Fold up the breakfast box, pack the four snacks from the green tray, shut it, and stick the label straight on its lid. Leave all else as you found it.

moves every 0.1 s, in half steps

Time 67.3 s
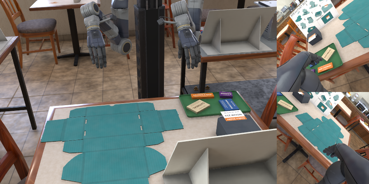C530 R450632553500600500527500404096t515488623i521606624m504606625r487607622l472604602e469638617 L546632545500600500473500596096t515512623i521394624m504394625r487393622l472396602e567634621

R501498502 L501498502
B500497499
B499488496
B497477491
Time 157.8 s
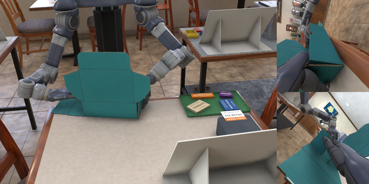C530 R425672514555583491583445509030t556604574i527643597m504653602r483645597l460625583e372662585 L491664504482581445598511485039t513478623i521425625m506423626r487419621l473423609e551648593

Rl500493508
Rl501492509
hold
Lt511467489r501506499
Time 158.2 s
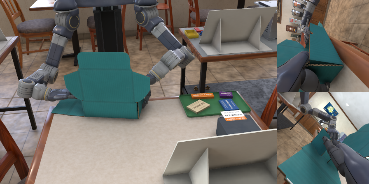C530 R425671514556583491583445509030t556604574i526644597m504653602r483645597l460624584e372662585 L491664504482581445598511484039t514478623i521425624m505423626r487419621l473423609e551648593

hold
L499498507499500507500
L499504512501494502500
Rl500493507 L498504517501490502500
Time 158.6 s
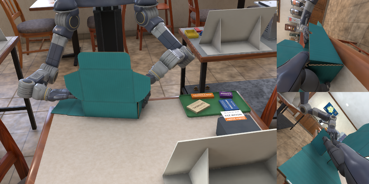C530 R425671514556583491583445509030t556604574i526644597m504653602r483645597l460624584e372662585 L491664505486582444599508486038t514477623i521425624m505423626r487419621l473423609e552648593

Ri501501499 L495500525501488506500
Rl501493508 L494498531500486509500t511470490m498515494r501507500
Ri501501499 L491498534499484507500e500524538
Ri501499500 L489494535499484510500e500524538
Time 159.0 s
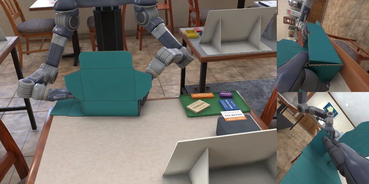C530 R425671514556583491583445509031t556604574i526645595m504653602r483645597l460624584e372662585 L490665510492582443600507495036t514476623i521425624m505423626r487419621l473423609e552652600

Ri501499501l500492508 L488494533499484512500
Ri501500500 L488496529500486509500
Ri501498501 L490494524500488509500
Rt498501500i502498502 L492494515
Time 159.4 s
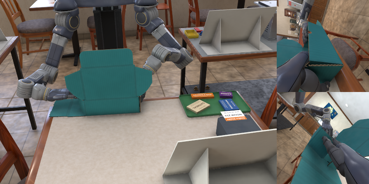C530 R425671514556582491583444509031t557603574i526645595m504653602r483645597l461622586e372662585 L489664517498582443599508507037t514476623i521426624m505423626r488419622l473423609e552655605

Ri502497503l499494506 L493496508498498508500t513469489i499509499m498515493
Ri502498502
Rt498501500
Rt497501500i502497503l499494505 Lt512471490m499513495
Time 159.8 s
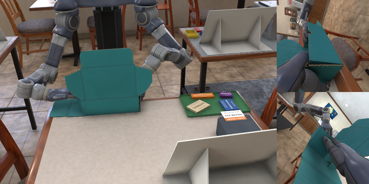C530 R425671514556582492583444509029t557604574i526643597m504653602r483645597l461622586e372662585 L488664518498582442599508508037t515476623i520425624m505423626r488419622l473423609e551656606

Ri502497503 L496498502503506505500t506486497i500505500m499507498r500503500
Rt498501500l499495505 L497496504507516505500t499500500i501500500m500499500r500499500
Rt497501500l499494506 L496492500517514502500t499501500i500499500m500498500r500498500l500498500
Ri503498502 L494486489524502494500t499501500i500498500m500497500r500496500l500496500
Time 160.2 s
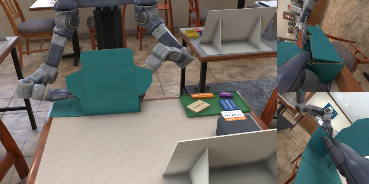C530 R425671514556582492583444509029t557604574i526641598m504653602r483645597l461622586e372662585 L488664518495585448600507501044t515481624i521423625m505422626r487419622l473422609e553652601

Rt497501500 L496484480527494488500t500501500i499498500m500496500r500496500l500495500
Rl499494506 L494484476528492485500t501504500i500496500m499496499r500495500l500496500
Rt496501500i502499502 L494484476529492482500t502504500i500496500m499497499r500496500
R503514501 L493486479529492482500t501503501i501496501m499499499
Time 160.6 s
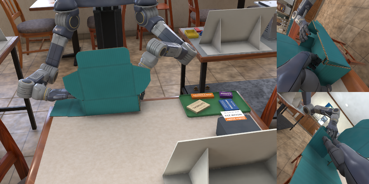C530 R425671514556582491583445509029t556604574i528641598m504653602r483645597l460621586e372662585 L487661515505593464600497506052t515485624i520419625m505418626r487414622l473417609e553639585

R504514498i501499502l500495506 L493488483525494484500t500502501i501499501r501500500
R503514496t496502500i501500501l500495505 L493492490522496486500t500499501r500505500l500501500
Ri501500500l500496505 L493496495515496490500t500493500i500504500m500501500r500511500l500504500
R504514498i501501500 Lt500485498i500507499m500503499
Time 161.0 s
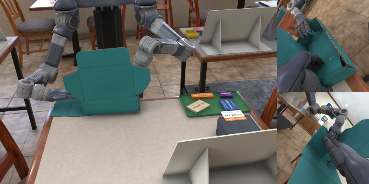C530 R425671513556582491583444510029t556604574i528643597m504653602r483645597l460622586e372662585 L486659512518597484598483508057t515489625i521418626m504417625r487416622l473418609e548630575

Rt497501500 L497500499t501476496i499511498m500505499
R506514499t496501501i500500501l499495506 Lt501475496i499510499m500505499
Rl499495505 Lt501482498i500505500m500503500
Rt496501500 Lt501488499i500501500m499500500
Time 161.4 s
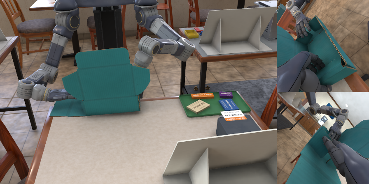C530 R425671513557582491582444510031t556604575i527645595m504653602r483645597l461625583e372662584 L487659512519597484598483509047t515485624i521424625m504422624r487423622l473421609e548630575

R503516501i501496505l499493507 Lt501493500i500498500m500498501
Ri501496505l498494506 Lt501495499i500495500m500497500
Ri501496504l498493507 L494500501500502500500t500496499
Rt496502499i501500500l497494506 Lt500496499i500497500m500498500
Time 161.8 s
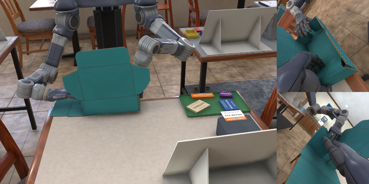C530 R425671513557582490582444510030t556603575i526642599m504653602r483645597l461624585e372662584 L486659512519597484598483508052t515487624i521421625m504420625r487423622l473421609e548630575

Ri501501498l497493506 Lt500497500
Rt495502499i501502496l497494505
Rt495502499i501501499l498493506 L498502501i500499500m500499500
Rt495502500i501500499l498494505 L501506502500504500500t500499500i500497500m500498500r500497500l500498501e505498504
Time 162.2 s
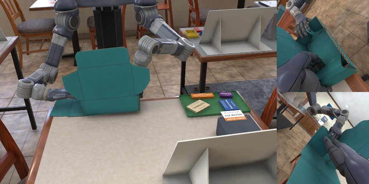C530 R425671513557582490582444511029t554604574i527644596m504653602r483645597l460623585e372662585 L486659512518597484598483508055t515489624i521420625m504418625r487423622l473421609e548630575

Rt497501500i501499501l499493506 L505510502498508501500t500502500i500495500m500496500r500492500l500492501e506502506
Rl498494504 L505508502498506505500t500505500i500494500m500495500r500490500l500491500e505510509
Ri501498502l498495503 L505506502499504512500t500506500l500495500e508516514
Ri501499501l498496502 L505500502500504521500l500497499
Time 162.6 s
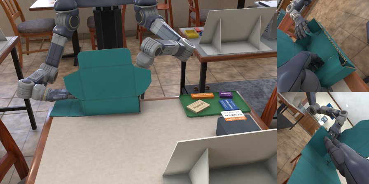C530 R425671513556582490583445510029t553605574i527644596m504653602r483645597l459622585e372662584 L487660513513598483599487504064t515493624i521414625m504414625r487413622l473413610e549632577

Rt499500501i501499501l499495503 L506494499500504525500t501503500
Rl500495504 L507490496498506526500
Ri501500501l500496504 L510490493500504525500t500499500
Rt499500501l500496504 L506494490500502516500
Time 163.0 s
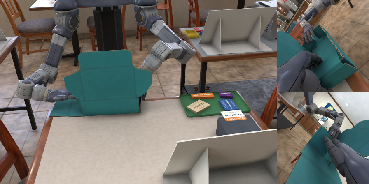C530 R425672513556582492583445509029t553605574i527644595m504653602r483645597l459622584e372662584 L487659512493598482600507500067t515495624i521413625m504413625r487410621l473410609e550637580

Rt500500501i501499502l501496505 L502498487499502507500
Ri501496504l501496505 Lr500504500
Rt501500500l501496505
Ri500496504l501496506 L501498502500498500500r500504500
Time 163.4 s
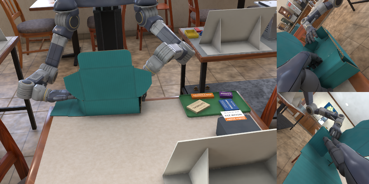C530 R425672513556583492583445509029t554604575i527643597m504653602r483645597l459622584e372662584 L487659510490598482599510499066t515494624i521413625m504413625r488411621l473410609e549637580

Rt501500500
Rt498501500 Lr500504500
Rt499500500i500499502 L502500499
Rt498501500 Lt500504500i500495500m500495500r500500501l500496499
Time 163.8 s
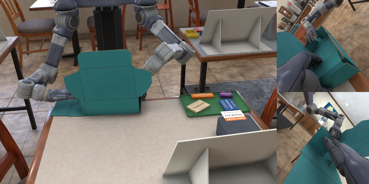C530 R425672513556583491583445509028t554605575i527642598m504653602r483645597l460624584e372662584 L487658510490598482600510500066t515494624i521413625m504413625r488411621l473410609e549637580

Rt501500500 L500500500500502500500t500507500i500493500m500493500r500496501l500494498
Rt502499500l501495507 L498498501499506503500r500496500
Rl500494507 L496494502500506509500r500496500
Rt497501500l500494507 L497488504501504518500r500498499
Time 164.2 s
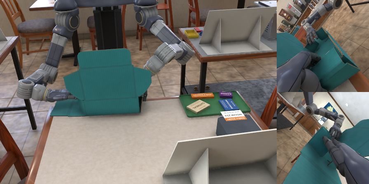C530 R425671513556582491583445509030t556603575i527643598m504653602r483645597l461625583e372662584 L487658510487598483599513496079t515501624i521406625m504406625r488406622l473404607e549637580

Rt499501500i500499501 L499482503501504527500
Rt499501500 L504482503499506532500
Rt501500500 L508482502500506534500
Rt501500500i501500500l499494507 L509484504501506536500e497516511
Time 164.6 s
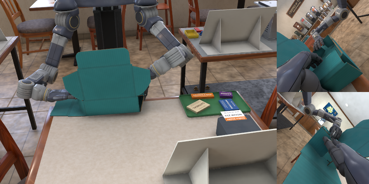C530 R425671513556582491583445509029t555604574i527642598m504653602r483645597l461623585e372662584 L487654511465592484593535493081t515502624i521406625m504406625r487406621l473404607e547642582

L508486502500506534500
Rl499494506 L510490501500506530500
Rt501500500l500493507 L505494502501504518500t500497501
Rt499500500i499500500l500493507
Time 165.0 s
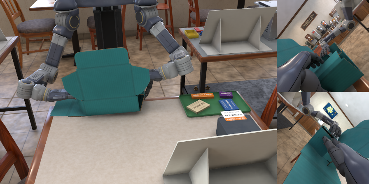C530 R425671513556582491583445509029t556604574i527643597m504653602r483645597l459623585e372662585 L488651511445583486584554489082t515503624i521406625m504406625r487406621l473404607e546645584

Rt499500500 Lt500496501
Rt499500500l500494506
Ri500500501 L500502500500500500500t500499500i500506500m500505500r500506500l500503501
L504502500501500506500
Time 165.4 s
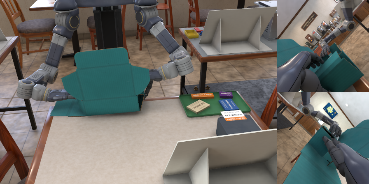C530 R425671513556582491583445509030t556604574i526644596m504653602r483645597l460622586e372662584 L488651511445583486584554489080t515502624i521407625m504407625r487407621l473405607e546644584

Rt501500500l501494506 L507502501500502509500i500506500m500505500r500506500
Ri501500501l501494506 L505506502500500500500i500506500m500505500r500506500l500507502
Rt499500500i501498502 L502508499500498491500i500506500m500505500r500505500l500510502
Rt499500500l500494506 L499510498499496482500i500506500m500505500r500505500
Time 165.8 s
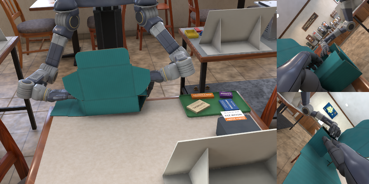C530 R425671513556582491583445509031t556604574i526645595m504653602r483645597l461621586e372662584 L489652511445582486583554490073t515503624i521415625m504414625r488414621l473413609e546645584

Ri502498502 L497510499499496473500i500505500m500505500r500500501l500505500
L497512499500496470500i500505500m500505500r500499500l500504500
Rl500495506 L496512497499494469500i500500501m500505500
L495512498499494469500m500505500l500505500
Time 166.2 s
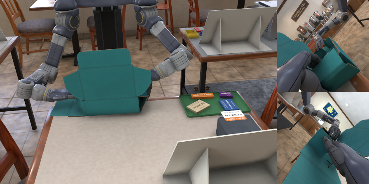C530 R425671513556582491583445509029t556604574i526642599m504653602r483645597l461621586e372661584 L489655511464592483593535492069t515503624i521419625m504420625r487414622l473417609e548642583

Rl500496505 L496512500501494468500t500499500i500499500m500505500l499500500e512474489
Ri502501498l500496504 L497512499502494470500m500504500
Ri503501497l500496504 L499514498502494470500m500504501
Ri503501497 L499512498501494472500m500504501
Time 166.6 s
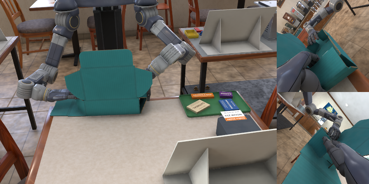C530 R425671513556582491583445509029t556604574i526642599m504653602r483645597l461623585e372662584 L490658510486597482599514496068t515505624i521419625m504425625r487413621l472414608e550637581

Ri502501497 L499510498501496477500m500505500
Ri502501496 L500510500500496479500m500506500
Ri502502495 L500510500501496481500m500506500
Ri502502495l499495505 L502508499502496483500m500505500
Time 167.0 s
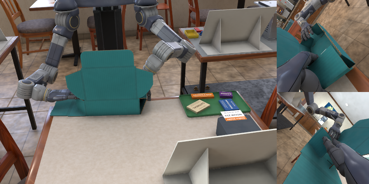C530 R425672513556583492583445509030t556604574i528643596m504653602r483645597l460624584e372662584 L491660510501598482600498498065t516505624i521419625m504432626r487413621l472412608e550634579

Ri500501498 L502506499500496484500m500506500
Ri499500501l499494507 L504508500500494487500m500506500
Ri498500502 L504508500501496488500m500506500
Ri499501500l500494507 L506506499t499496501m500501500
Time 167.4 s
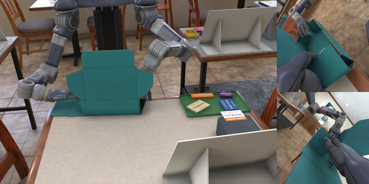C530 R425672513556583491583445509031t556604574i528645594m504653602r483645597l459624583e372662584 L492661510510598481599490500062t516505624i521418625m504438626r487413621l472411608e550632577

Ri499500501l501493508 L509506500t499479501i500509499m500503498r500502500l501507502
Ri499498503 L512504501502498504500t500463499i500517498m500507496r500504500
Ri499497504l501493508 L515504499503498510500t501453495i499521496m500510495r500506500l501509502
Ri500496505 L518502499503498514500t501460496m500510496r500506500
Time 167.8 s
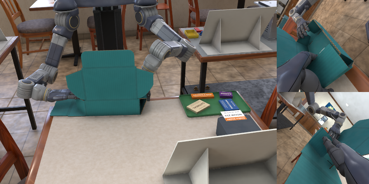C530 R425672513556582491583445509031t556604574i526646594m504653602r483645597l459624584e372662584 L492661510507598481600493499046t517493624i521424624m504440624r487417621l472410607e550633578

Ri500496505 L518502499502500517500t500466496i500516498r500505500l501512503e509510516
Ri501496505 L515500499501500518500i500513499r500505500
Rl502494507 L515500499501500518500t499469497r500505500l501511502
L513498500502500517500m501507498r500505499l502510502
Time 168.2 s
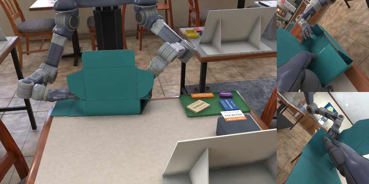C530 R425671513556583491583445509030t556604574i526643597m504653602r483645597l459623585e372661584 L494660510494598482600505497042t518490623i520425623m504441623r488423621l471411608e551636581

Rl502494506 L509498500501500515500t498470497r500505499
Rl501495506 L507498501501500511500
Rl501494506 L504500500501500506500t497469497r500504500l502510502
Ri502498502l501494506 L503500501
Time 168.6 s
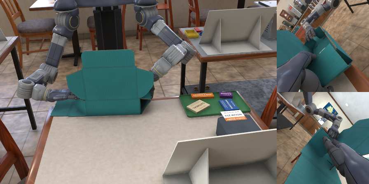C530 R425671513556582491583445509030t556604574i526643598m504653602r483645597l460624584e372661584 L494660510487598482599513496042t518491623i520425623m504441623r488428620l472411608e551637582

Rl501492508
Rl501494506
Lt496468497i501514499m500506499r500502500
Ri501499501 Lt497478498i500510499m500504499l501505501
Lt499494500i500503500m500501500r500501500l500502501
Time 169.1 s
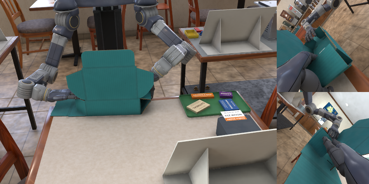C530 R425671513556583491583445509030t556604574i527643598m504653602r483645597l461622586e372661584 L494660510486597482599513496043t518491624i521425623m504441623r487429621l472411608e551637582

Lt500501500i499499500m500500499r500499500l500499500
Ri501499501l500495505 Lt500502500i500498500m500498500r500497500l500498500
Lt499502500i500498500m500497500r500496500l501498500
Lt499503500i500497500m500495500r500494500l500494499
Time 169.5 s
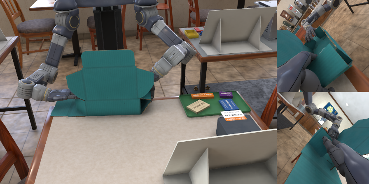C530 R425671513556583491583445509030t556604574i527643597m504653602r483645597l460622586e372661584 L495660510486598483599513496050t519494624i520422623m504438623r487427621l471408607e551637582

Ri501499501 Lt497511500i501487501m500480501r500483501l502496499
Lt496516499i501475501m501459500r500478501l501492496
Lt495519497i501473499m500466502r500478500l502492495
Lt496515496i501486499m500476500r500486499l502493496
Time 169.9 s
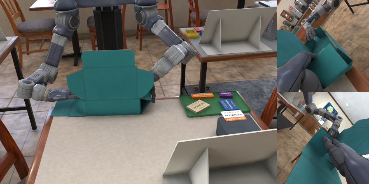C530 R425672513556583491583445509030t556604574i527643597m504653602r483645597l460622586e372661584 L495660510486598483599513496096t516511623i521397625m504403625r487405622l472399604e551637582

Ri501499502 Lt498505499i500496499m500493500r500491500l501493496
Lt500497502r500495500l499496498
Ri501499502 Lt501493503i500501500l499500500
Lt501493503i500502501l499503502
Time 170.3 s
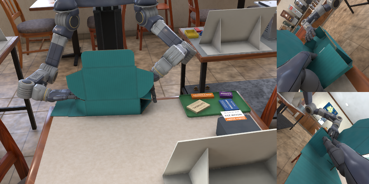C530 R425671513556583491583445509031t556604574i527645595m504653602r483645597l460622586e372661584 L495660510486598483599513496096t514514622i521392623m504396625r487395622l472394601e551637582

Ri501498502l501496505
Ri501498502 Lt501495502i500502501
Rl501496505
Ri501497503l501496505 Li500504501
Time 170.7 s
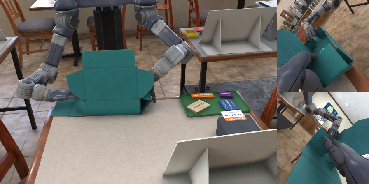C530 R425671513556583491583445509030t556604574i527644596m504653602r483645597l460623585e372661584 L495660510486598483599513496096t515514623i521392623m504396625r487395622l472397603e551637582

Lm500501500r500503500l500502501
Lt500491503i500505502m500502501r500505500l500504502
Rl500494507 L500500500503500496500t500491503i500505502m500503501
Ri501498503 L500500500503498494500t500494501i500503501m500502500
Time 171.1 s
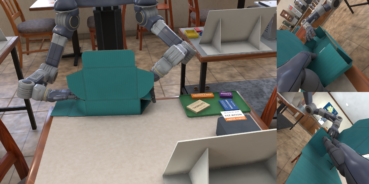C530 R425671513556583491583445509030t556604574i527643597m504653602r483645597l460624584e372661584 L495660510487598484599512497096t515511623i521393624m504398626r487400622l472400605e551637582

L502500499502498492500t500496501m500500499
Ri501498502 L503500501502498492500t500499500i500504501
Ri501498502l501494507 L504500500503498494500i500501500
L506500499503498494500t500499501i500499500
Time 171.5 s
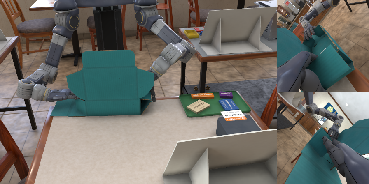C530 R425671513556583491583445509029t556604574i527642598m504653602r483645597l460624584e372661584 L495660510492599486600507498096t515511623i521397625m504398625r487400622l472401605e551635581

Rl501493507 L506498499504498491500t500499500m500499500
Rl501493508 L504496500504500491500
L502496499503500494500t500498501i500499500
Ri501499501l501495506 L502494499502498495500l500496498
